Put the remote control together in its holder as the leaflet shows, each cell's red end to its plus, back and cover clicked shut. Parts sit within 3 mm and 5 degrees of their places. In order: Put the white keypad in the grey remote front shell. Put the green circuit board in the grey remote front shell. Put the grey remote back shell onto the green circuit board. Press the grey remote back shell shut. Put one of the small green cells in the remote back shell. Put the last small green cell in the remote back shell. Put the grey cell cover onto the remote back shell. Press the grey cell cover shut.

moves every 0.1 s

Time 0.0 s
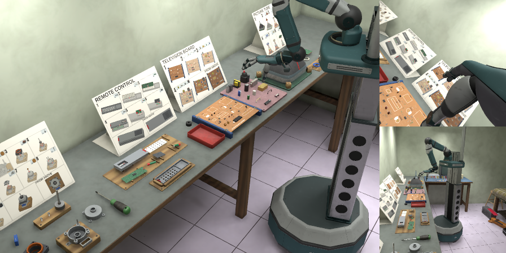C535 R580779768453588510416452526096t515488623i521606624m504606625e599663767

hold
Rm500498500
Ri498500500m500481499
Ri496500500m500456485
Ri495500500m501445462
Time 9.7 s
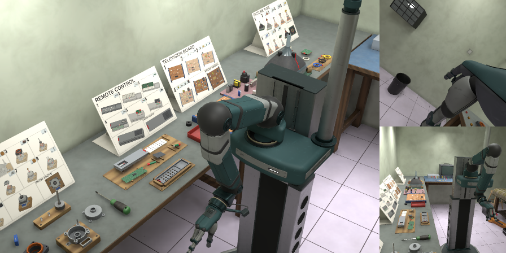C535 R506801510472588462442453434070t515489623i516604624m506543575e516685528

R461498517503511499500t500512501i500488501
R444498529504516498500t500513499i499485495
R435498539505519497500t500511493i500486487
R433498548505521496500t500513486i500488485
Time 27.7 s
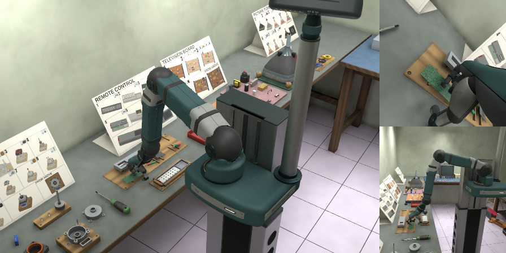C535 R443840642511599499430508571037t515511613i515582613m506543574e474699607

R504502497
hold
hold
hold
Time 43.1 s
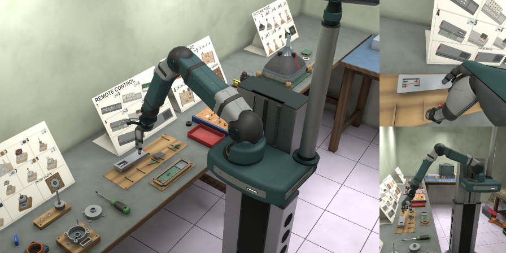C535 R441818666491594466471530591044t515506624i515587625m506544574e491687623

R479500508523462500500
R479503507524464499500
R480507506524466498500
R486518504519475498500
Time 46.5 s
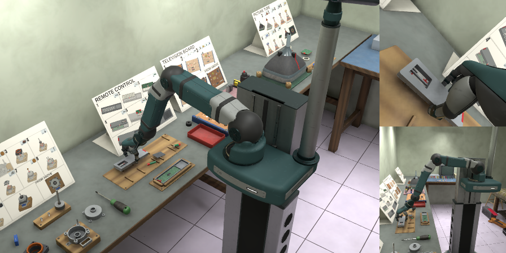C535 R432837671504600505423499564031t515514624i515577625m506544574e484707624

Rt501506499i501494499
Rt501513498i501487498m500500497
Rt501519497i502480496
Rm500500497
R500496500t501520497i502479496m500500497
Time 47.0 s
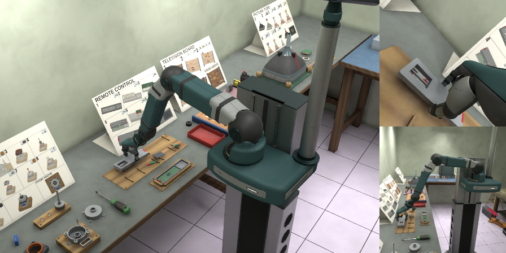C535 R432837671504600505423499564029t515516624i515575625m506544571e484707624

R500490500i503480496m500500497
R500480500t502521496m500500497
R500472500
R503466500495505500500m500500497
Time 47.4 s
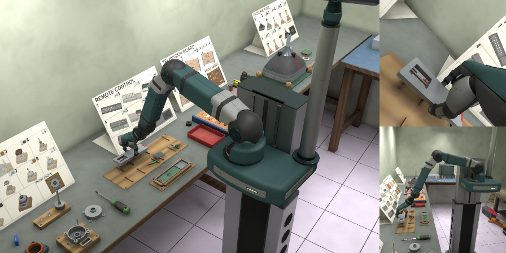C535 R432828671504600505424500565028t515516624i516575625m506544567e485700623

R509466498488514501500
R515473497483523502500m500500497
R519485497480528502500
R520494496479531501500
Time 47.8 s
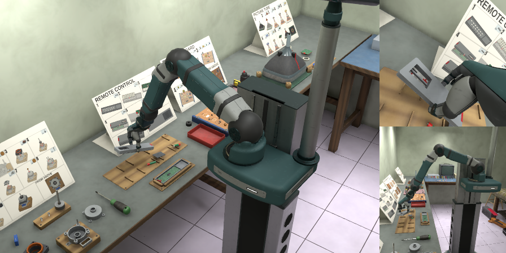C535 R438818669498598479449517585028t515516624i516575626m506544564e489689622

R520499496479532500500m500501498
R520500496480533499500
R520501495482533498500
R521501494483534497500
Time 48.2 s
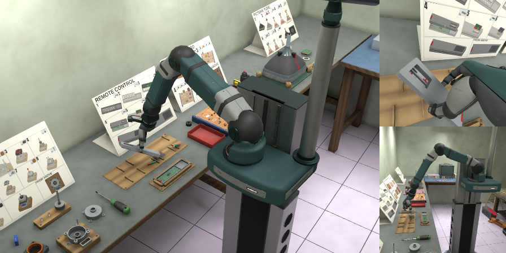C535 R446818666483589458493542591029t515516624i516575626m506545562e492687624

R521501494484534496500
R521501494485535495500
R521500493486535494500
R521500492487535492500
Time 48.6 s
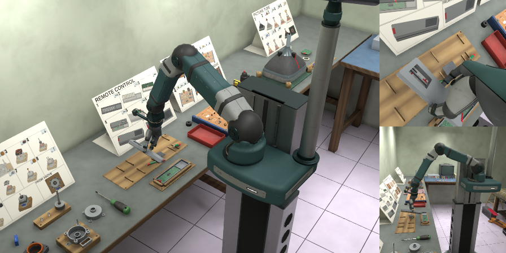C535 R454818663465581453540558571029t515516624i516575626m506545562e495686626

R521500492488535491500
R520500492489535490500
R520500491490534488500
R519500490490534487500
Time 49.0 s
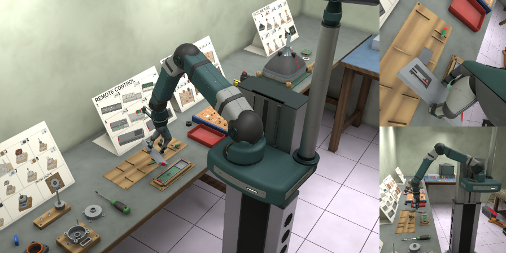C535 R463818659455580461575558531029t515516624i516575626m506545562e497686627

R519500490492534485500
R518499490493533484500
R518499490494533482500
R517499490495532481500
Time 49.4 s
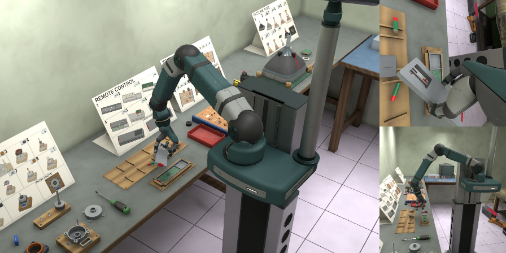C535 R471818656459588474591538484029t515516624i516575626m506545562e497688628

R517500490496531479500
R516501490497530478500
R516504490498530476500
R513512492499524479500
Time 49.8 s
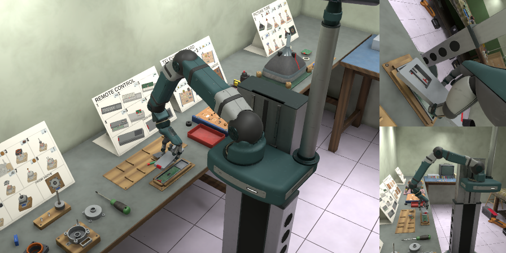C535 R479819652480597485583508444029t515516624i516575626m506545562e496694630

R509523495499516485500
R505524497500508492500
R502514499t503521496i501480495
hold
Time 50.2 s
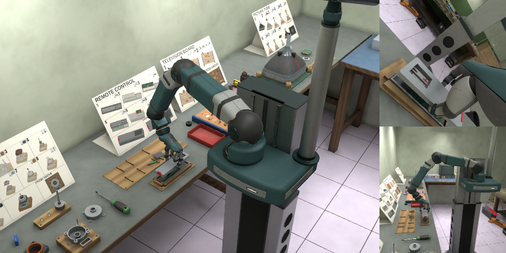C535 R481827651489598486577500436029t516516624i515575625m506545562e494704632

hold
hold
R501509499500499501500
R501517499
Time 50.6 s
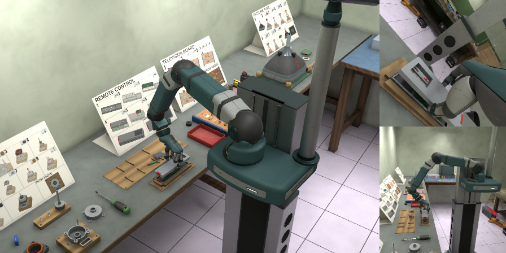C535 R481830651488598486577500436029t517516624i514574625m506545562e494704632

R501518499499499501500
R500513500
R500507500500500500500t500521496
hold
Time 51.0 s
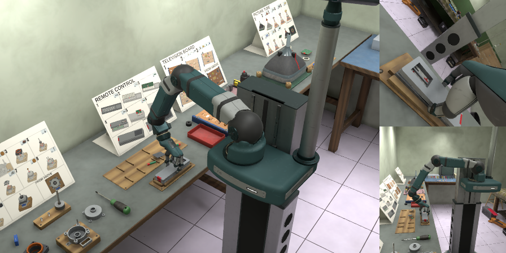C535 R481834651488598485577500437029t517515624i514574625m506545562e494710632

hold
hold
Rt500518497i503483497
Rt499510500i501495501m500500502
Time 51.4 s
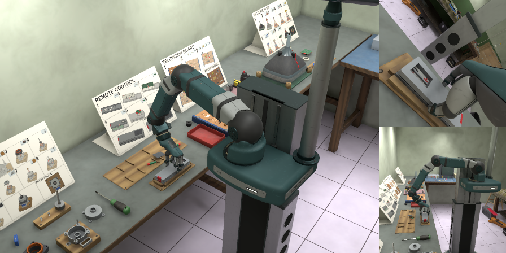C535 R481834651488598485577500437029t516515624i515575625m506545562e494710632

Rt499493502i501513502m500499506
Rt499481501i500527499m500498508
Rt500478499m500499508
Rt500482497i500516497m500500506
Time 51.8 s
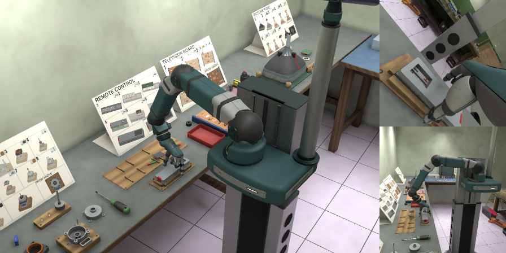C535 R481834651488598485577500437060t515497625i515600625m506543571e494710632

Rt500488497i500507498m500501504
hold
hold
hold
R499490500t500512501i500488501
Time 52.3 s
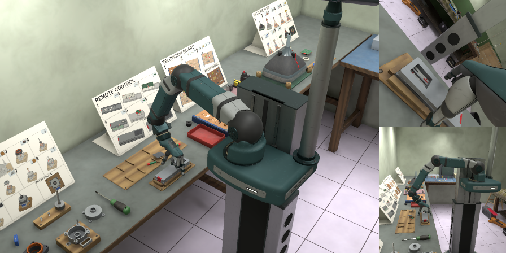C535 R481834651488598485577500437072t515488623i515605624m506544574e494710632

R497480502
R491482507500499500500t500513501i500493501
R485490512t500505500i500496500
R480496515500498500500t500504501i500495501
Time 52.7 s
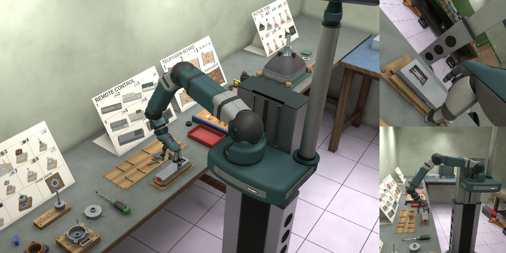C535 R477828654488598485578500438052t515502624i515594626m506544574e493707632

R481498515t500511501i501486501m500500498
R488500510500499500500t500505500i500497500m500500499
R496500504t500512500i500491500m500500498
Rt500495499i500506499m500500501
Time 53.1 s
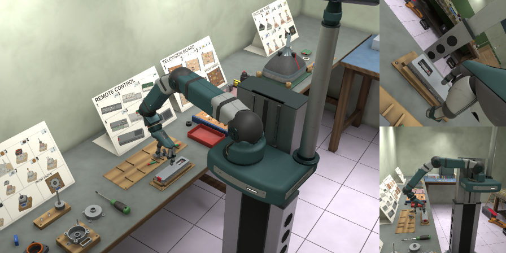C535 R472827658489598485579500439039t515510625i515584626m506544573e492712631

hold
R501501500
R503508499
R505516497500501500500
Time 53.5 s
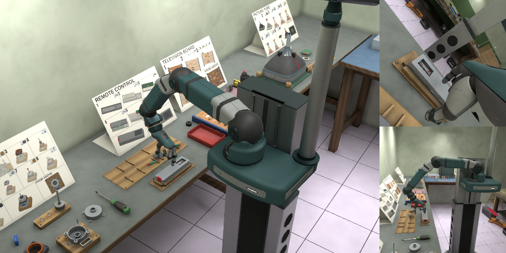C535 R473829658488598485579500439048t515504624i515590625m506544574e492713631

R504517498
R502514499
R501514499
R502515499
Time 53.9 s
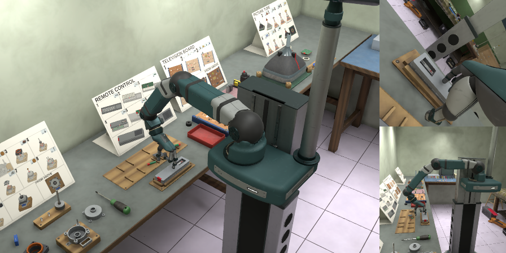C535 R473832657490598484579498438048t515504624i516591625m506544574e492717631

hold
R505514501i499499501
Ri498498501
Ri497497501
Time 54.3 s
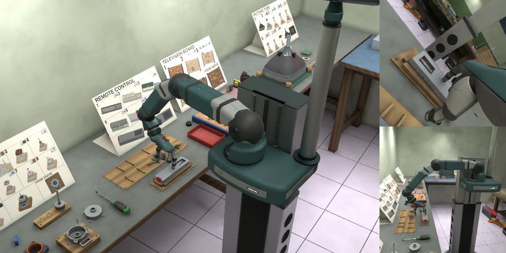C535 R472832656491598483579497439050t515503624i517593625m506544574e491718631

R509511504t500501499i497493497
R509494504502500504500t501508493i498484483
R508476506502498507500t501512484i499484483
R504468509503488517500t500510484i501490487
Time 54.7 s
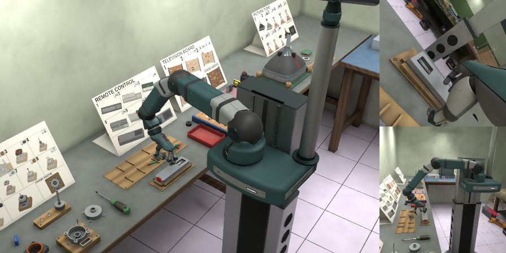C535 R472828656488598483580500441034t516512617i515578611m506544574e491712631

R501475509503475526500t500508489i501491497
R497486508503467529500t500509496i501489500
R494494508505464527500i501495500
R492499507507462525500t501507500i500498500
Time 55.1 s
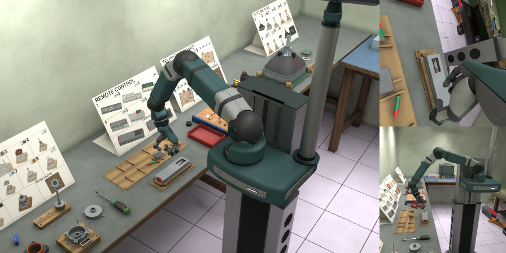C535 R470821660460589476591536479018t516523607i517568608m506544574e496693630

R491501507509461522500t501502499i501496498m500500499
R491501507511461520500t500499500i500497500m500500501
R490502507512460517500t500501499m500500501
R489502507514459514500m500500501
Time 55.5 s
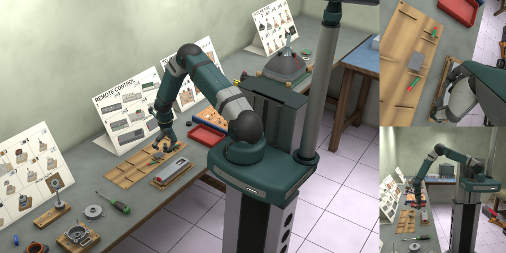C535 R466821662453580462573559535015t517525606i517566608m506544574e499687629

R489502507516459512500t501508498i502492497m500500498
R489501506518459510500t500502500i500499500m500500499
R489501505519459507500t500504499i500497499m500500499
R489501504520459505500t500499501i499504501m500500501
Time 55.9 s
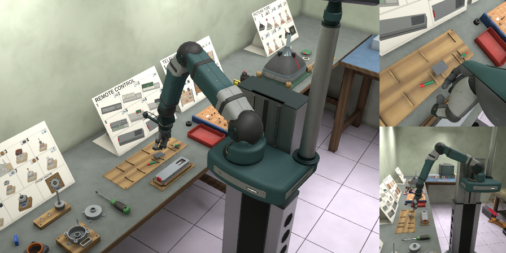C535 R462822665466584457528552581008t517530605i518563607m506544573e499685628

R489501504522460503500
R489502503523461501500t500498501
R488503503524462499500
R489506502526463497500
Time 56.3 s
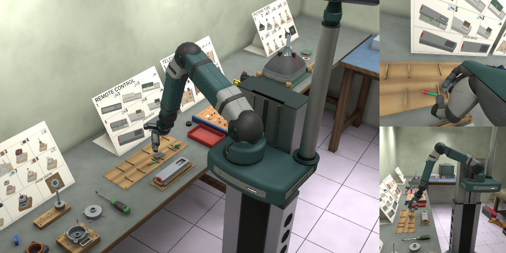C535 R459823667486595473475523594011t517529606i518565607m506544574e497686627

R489509501526465496500
R492518500521474497500
R495525499514484498500
R497519499506493499500
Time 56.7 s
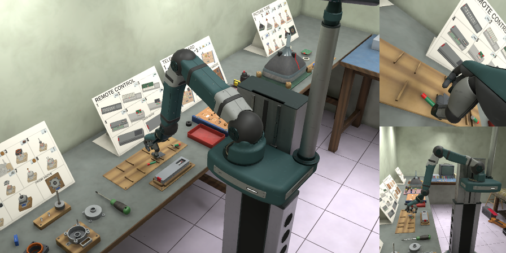C535 R456830668496600500441498580011t517529606i518565607m506544574e494693628

R499508500502498500500
R500501500
hold
R500502500
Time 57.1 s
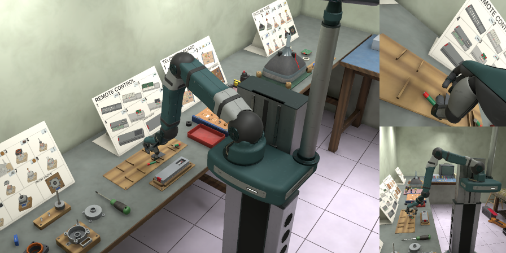C535 R456832669496600502439497579011t517529606i518565607m506544574e493695628

R501512500
R501523500499501500500
R501525500
R500522500
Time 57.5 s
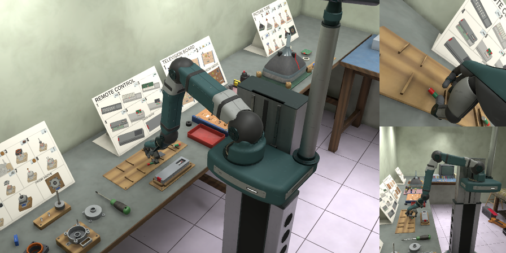C535 R456839668497600501440498580011t517529606i518565607m506544574e492702630

R500516500
R500512500
R500507500
hold
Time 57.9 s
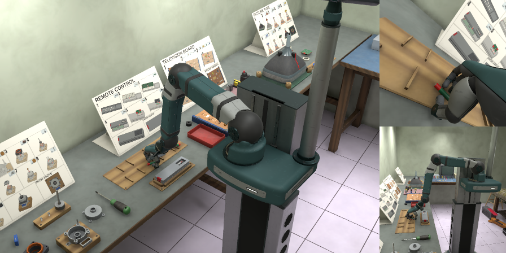C535 R456844669497600501440497580011t517529606i518565607m506544574e491707630

R500501500
hold
Rt500504501i500496501
hold
Rt500504500i500495500
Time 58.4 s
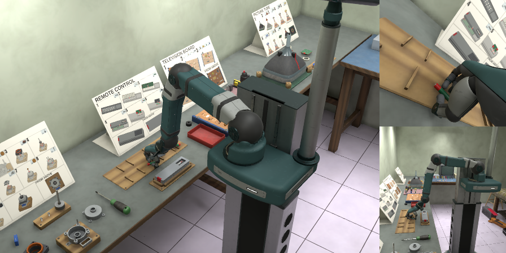C535 R456844669496600501440497580006t517532606i518562608m506544574e491707630

Ri501495500
Rt501502500i501495500
Ri501495500
Rt500503500i500495500
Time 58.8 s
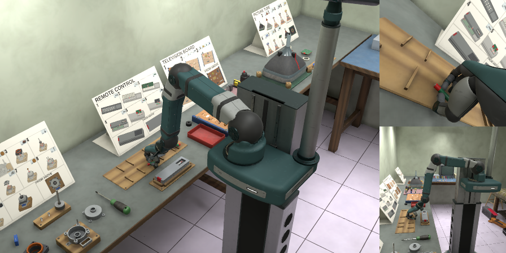C535 R456844669496600501440497580001t518534606i519557608m506544574e491707630

Rt500499500i499500500
Rt500501499i500499499m500500499
Rt501503498i501497498m500500497
R500500500t501504498i501496498
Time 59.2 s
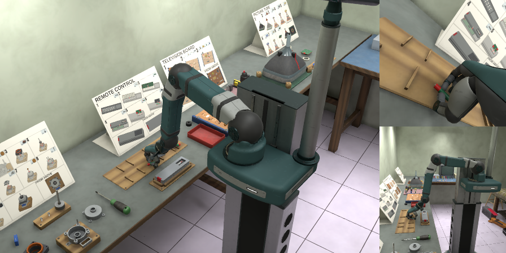C535 R456845669496600501440497580000t518534605i519556607m506544572e491707630

R500493500m500500497
R500485500t500505498i501495498m500500497
R500474499m500500497
R501467495m500500497
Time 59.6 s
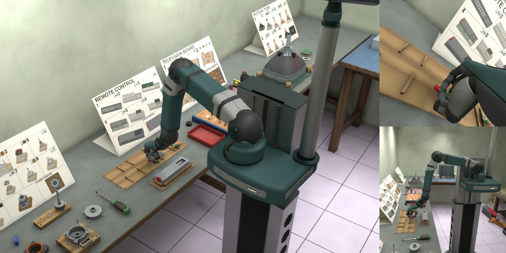C535 R456837668496600501440497580000t517535606i519555607m506544568e492702630

R502469480500498500500i500495498m500500497
R504478462500495500500t501505498m500500497
R506489450500493500500m500500497
R507498446500492500500
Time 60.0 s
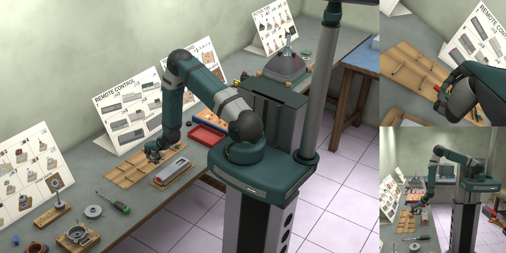C535 R458829652496600501434496575000t517535606i519555607m506544565e491690624

R507502445500492500500m500501498
R506502445499491500500
R505501448499491499500
R504501456500492500500
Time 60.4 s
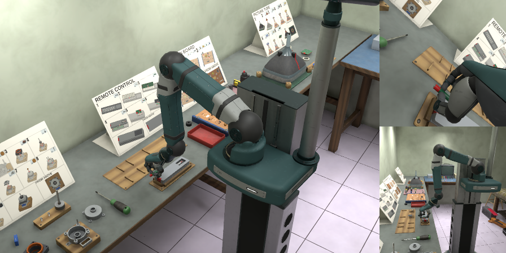C535 R461829631497600501425497566000t518535606i519555607m506545563e484689617

R502501473500495500500
hold
hold
hold
hold
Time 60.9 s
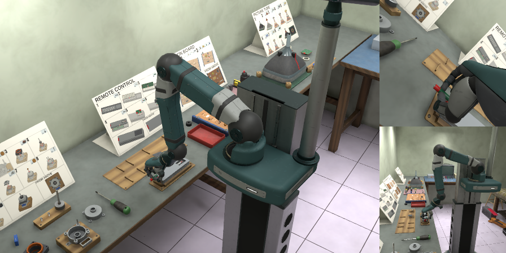C535 R461829626497600501423497564000t518535606i519555607m506545563e482690615

hold
R499501499
hold
hold
hold
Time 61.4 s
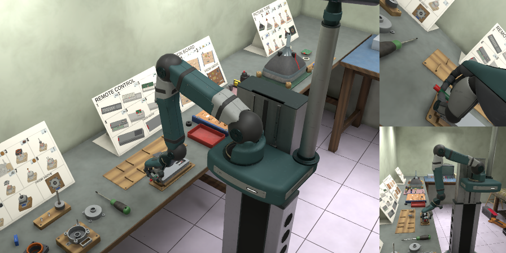C535 R461830626496600501423497564000t518535606i519555607m506545563e482690615

B499500500
B492500500
B479500500
B464500500
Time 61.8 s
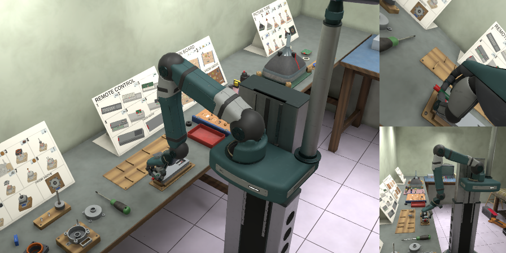C535 R464830630497600501423497564000t518535606i519555607m506545563e484690617

B452500500
B443500500
B439500500
B439500500
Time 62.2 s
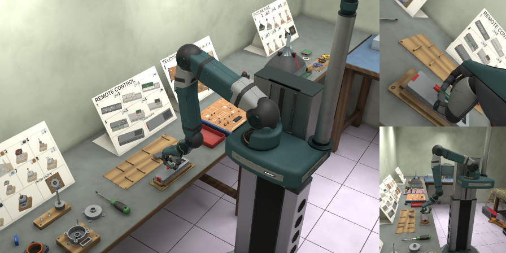C535 R480830648496600501423497564000t518535606i519555607m506545563e499690634

B444500500
R500500499500500500500 B453500500
B465500500
B480500500
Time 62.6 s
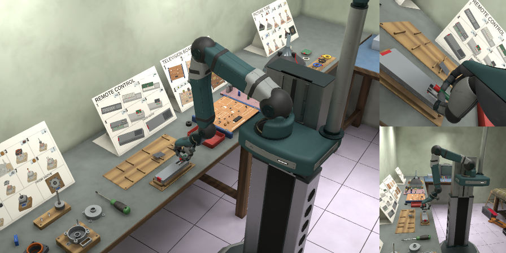C535 R492830662496600500423497564000t518535606i519555607m506545563e512690650

hold
hold
hold
hold
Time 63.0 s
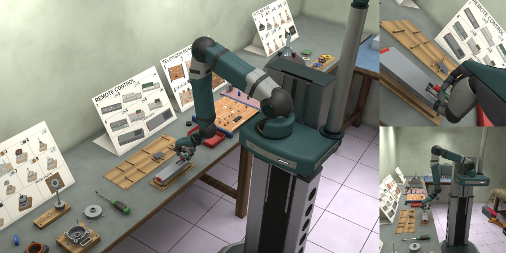C535 R492830662496600501423497564000t518535606i519555607m506545563e513690651

hold
hold
hold
hold
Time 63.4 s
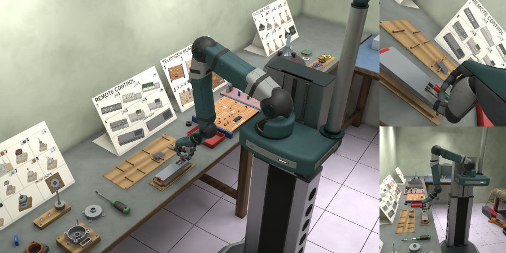C535 R492830662496600501423497564000t518535606i519555607m506545563e513690651

R497505499501497499500
R493511497502495498500
R494513498
R498511499
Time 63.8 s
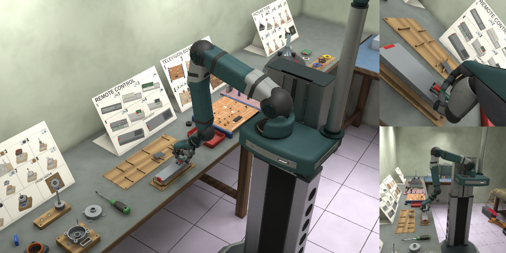C535 R490834662498600502420497560000t518535606i519555607m506545563e511694651

R500507500
hold
hold
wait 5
R501501501
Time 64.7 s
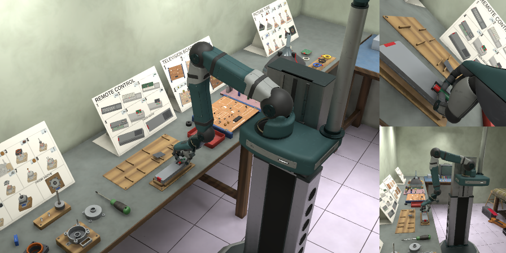C535 R490835662498600502420497561000t518535606i519555607m506545563e511695651

R500502501500501500500
R500502500
hold
R500500500500500500500
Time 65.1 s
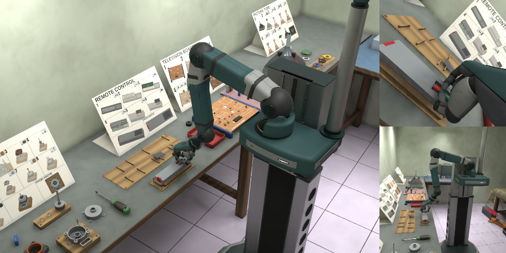C535 R490836662498600502421497561000t518535606i519555607m506545563e510696651

hold
hold
R500500499
R499500499
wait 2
